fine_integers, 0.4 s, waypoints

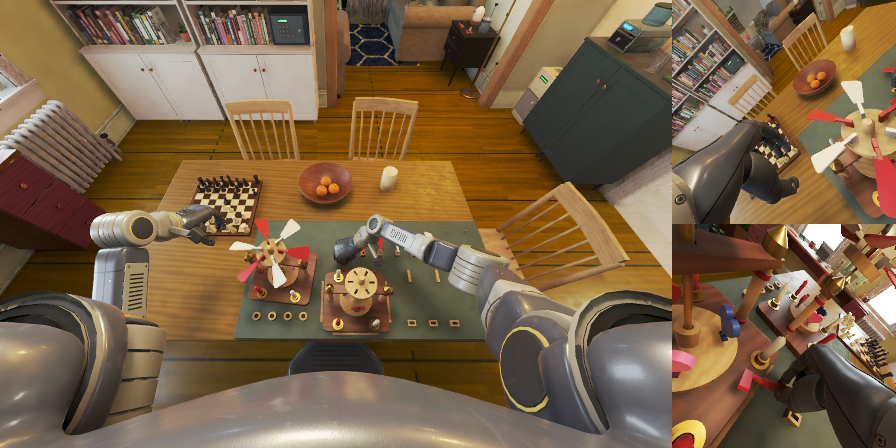R 435 -32 57, -1 0 -100, -17 99 0, 0, tips 15 40 125, 16 54 126, 7 43 74, -10 40 65, -21 39 59. L 414 341 318, 0 0 -100, -98 18 0, 36, tips 15 -21 125, 24 -72 126, 6 -72 125, -10 -40 66, -21 -39 60. Base. Head 0 58. Camera 102 1 871, 53 0 -85, 0 -100 0
43461,-3184,5663,2692,-31233,-54,0,1505,4021,12463,1642,5438,12553,653,4349,7356,-978,4034,6526,-2124,3893,5906,41372,34116,31780,20099,-24089,-4,3602,1498,-2105,12458,2426,-7215,12554,590,-7199,12543,-963,-4008,6571,-2105,-3949,5952,0,0,0,-8,10124

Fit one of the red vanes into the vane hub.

45789,-7473,8879,1431,-31662,-769,0,1605,5172,12022,1752,4370,12103,654,4352,6898,-974,4029,6006,-2020,3995,5425,41358,34097,31793,20095,-24085,-5,3608,1504,-2114,12459,2423,-7221,12552,588,-7209,12542,-964,-4008,6571,-2172,-3955,5905,0,3,1,-8,10115
